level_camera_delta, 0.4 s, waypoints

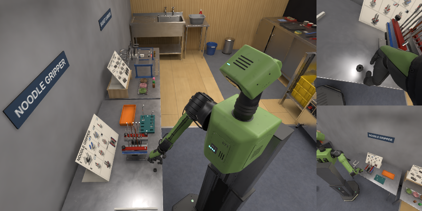R -37 1138 682, 15 97 -17, -95 19 24, 14, tips 17 27 105, 17 68 106, 6 44 73, -10 40 65. Base. Camera 1973, -1 65 76, 100 2 0

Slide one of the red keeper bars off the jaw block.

R500463531507556494507t500495501i499504501m500500501r500500501 B500500500
